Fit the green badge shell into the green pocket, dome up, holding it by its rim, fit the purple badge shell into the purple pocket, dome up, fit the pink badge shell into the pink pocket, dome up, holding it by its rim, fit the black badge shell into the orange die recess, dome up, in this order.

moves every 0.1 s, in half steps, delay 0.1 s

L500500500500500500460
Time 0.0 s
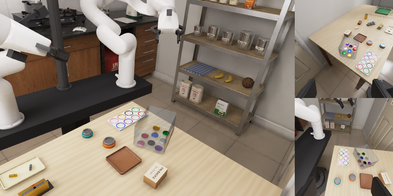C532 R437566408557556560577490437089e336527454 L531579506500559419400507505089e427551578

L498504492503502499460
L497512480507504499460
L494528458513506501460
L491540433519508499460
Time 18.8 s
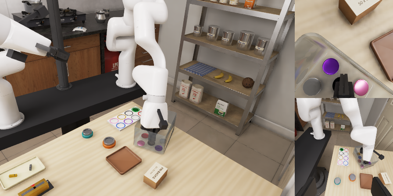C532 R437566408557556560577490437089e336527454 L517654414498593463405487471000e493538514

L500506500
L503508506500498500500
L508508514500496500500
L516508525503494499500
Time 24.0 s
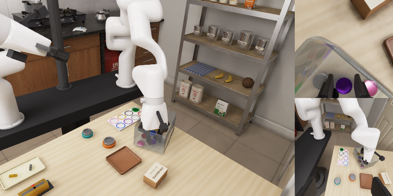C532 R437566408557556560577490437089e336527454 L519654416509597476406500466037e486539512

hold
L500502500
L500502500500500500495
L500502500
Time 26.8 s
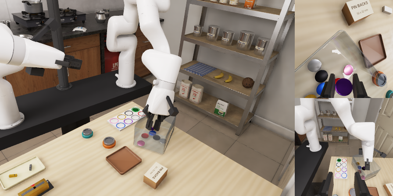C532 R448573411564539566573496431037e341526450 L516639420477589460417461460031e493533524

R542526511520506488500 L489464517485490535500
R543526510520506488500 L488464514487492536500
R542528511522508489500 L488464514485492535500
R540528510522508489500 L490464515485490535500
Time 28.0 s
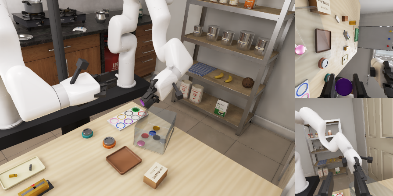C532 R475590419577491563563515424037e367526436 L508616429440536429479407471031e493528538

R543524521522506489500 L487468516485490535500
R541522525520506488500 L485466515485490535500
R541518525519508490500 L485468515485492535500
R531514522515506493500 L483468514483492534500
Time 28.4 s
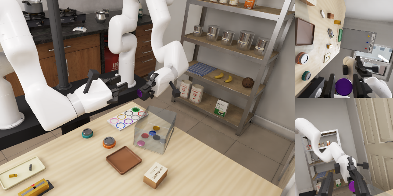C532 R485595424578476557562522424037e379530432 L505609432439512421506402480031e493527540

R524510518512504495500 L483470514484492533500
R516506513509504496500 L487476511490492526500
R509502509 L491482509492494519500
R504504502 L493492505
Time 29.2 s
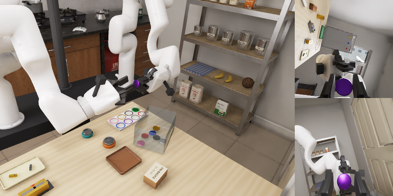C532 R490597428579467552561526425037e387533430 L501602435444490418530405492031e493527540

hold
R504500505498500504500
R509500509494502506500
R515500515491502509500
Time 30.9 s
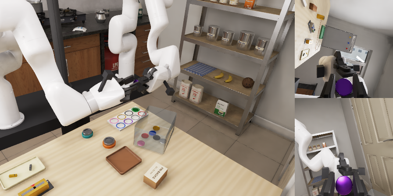C532 R495598432581476553558524422032e384532433 L501602435444490418530405492031e493527541

R500500500500500500496
hold
hold
L500500500500500500510
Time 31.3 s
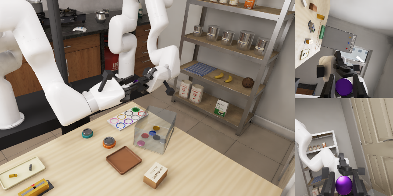C532 R495598432582476553558524422031e384532433 L501602435444490418530405492031e493527541

L500500500500500500506
hold
hold
L506502506
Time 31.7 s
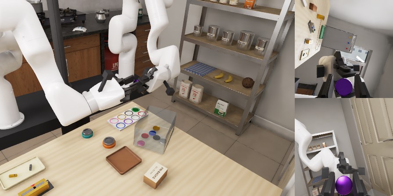C532 R495598432581476553558524422031e384532433 L501602435444490418530405492037e493527541

L517506514
R496502498499502502500 L535512528503500495500
R490506497497502505500 L550516541507498488500
R487516499492504514500 L559514546511498481500
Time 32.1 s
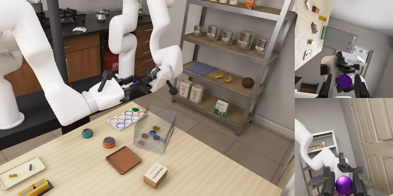C532 R494598432582477552557525421031e384531434 L506604439444492417527404491037e494527541

R487530507488506523500 L552512542514498474500
R490540515485508531500 L544506533517496468500
R494546519483510534500 L536504526519496465500
R497548519482512533500 L528502520520496468500
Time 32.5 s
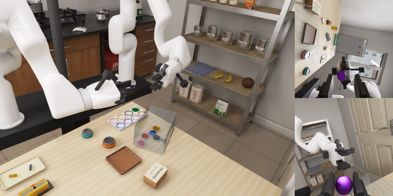C532 R492605434587496549549527417031e378528437 L517606448447512416508402481037e489526547

R497550521482510533500 L524500518518496467500
R497548521482510533500 L523500517518496467500
R500548521482510533500 L524502518520496468500
R499550522482512533500 L524500518519496465500
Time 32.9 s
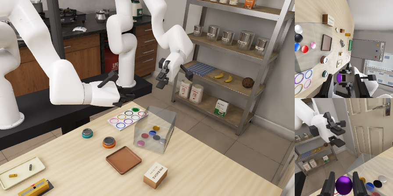C532 R491616438588523542536525410031e372526441 L523606452456536418485407467037e480524553

R502550522482512533500 L526500519519496465500
R501550523482510533500 L524498518518496467500
R501552523482510533500 L525498516518494467500
R501552523482510533500 L524500518520494468500
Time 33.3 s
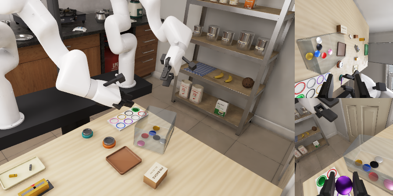C532 R491627442582548531524520405031e373527444 L528606456470556423464418455037e471525558

R502554522482512533500 L524500518520496468500
R503554520483512532500 L526500519518496467500
R502556522484510533500 L526500519518496467500
R503550515485508531500 L524500515516496470500
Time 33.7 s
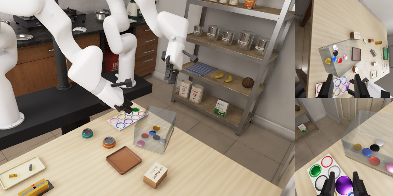C532 R491638447570569518512512402031e381529446 L534606460488571431448436443037e464526562

R504540509487508525500 L518500512513496475500
R503532506489506517500 L512500511511496481500
R499534506489506517500e542524466 L513498509510498482500
R502532505490506515500e548532433 L517500511512498482500
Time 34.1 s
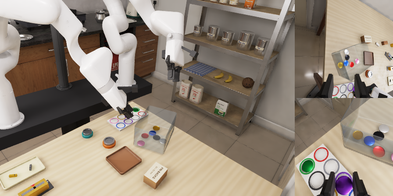C532 R491647449557582507506505400031e390533447 L537605463502578438440451437037e459528563

R511518501493504512500e547540423 L522498514514496474500
R507514504498502508500e537536441 L524498518517496468500
R506504501500502504500 L527500522518496467500
L524498518518496467500
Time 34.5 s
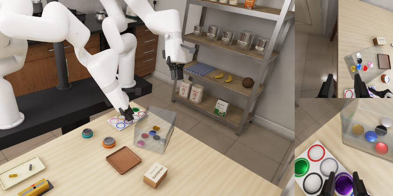C532 R491651450550586502503500400031e400540434 L542605466520583447434471431037e454529562

R503498499 L525498521518494467500
R497502501 L524496515516496470500
L517498514512496477500
L510500508508498486500
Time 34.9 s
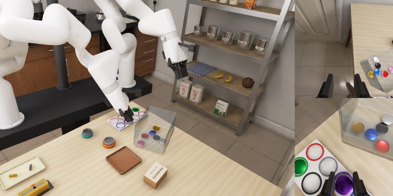C532 R492651449550587502502501400031e401542432 L548605470539582458432495427037e447532560

L504500502
hold
hold
hold
R500506500
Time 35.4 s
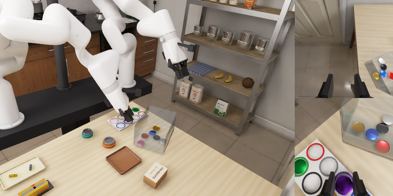C532 R492651450550587502502501400031e401542432 L548605470543581460432500426037e445532558

R501510503
R499512502
R500508500498500499500
R501506498
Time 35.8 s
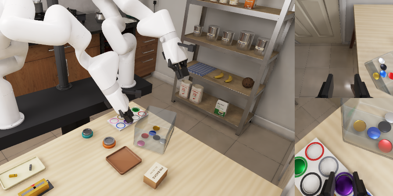C532 R491653450550587502502501400031e401542433 L548605470543581460432500426037e445532558

R502504501500500500510
R500502500500500500506
R500500500
hold
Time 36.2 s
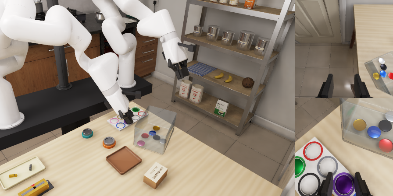C532 R492654450550587501502500400037e402542434 L548605470543581460432500426037e445532558

hold
hold
R499484497 L493504492499504502463
R496466491 L484510480499508506500
R486444472499500497500 L470518459497516514500
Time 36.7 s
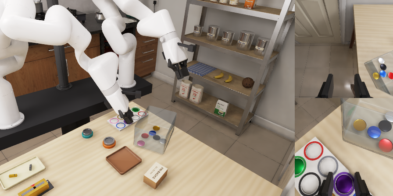C532 R491653450550587501502500400037e401542433 L548605470542581460432499427037e446532558

R470434454499500497500 L460522444494524519500
R464430437502500496500 L453528436493528521500
R457436429502500496500 L451530432495530522500
R453442419 L449530431495532522500
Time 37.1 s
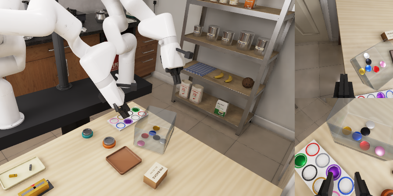C532 R486639441552585501502499400037e390536428 L540609459525584452422488439000e457528559

R452446421501498498500 L451528432492530523500
R451446414 L452532430494530524500
R450448416504498497500 L449530431494530524500
R453448419502498496500 L451528432492530523500
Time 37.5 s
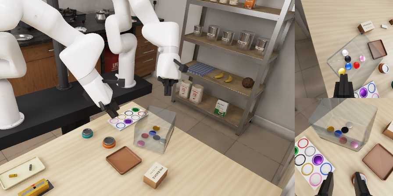C532 R476627424554584500502499400037e374533417 L529616444499584446414472458000e473525552

R450448416502500496500e422536421 L450530429492530523500
R451448419502500496500e424552413 L452530430492530523500
R450450413e429562418 L451528432494528524500
R456454426499500497500e442556439 L453526436494528524500
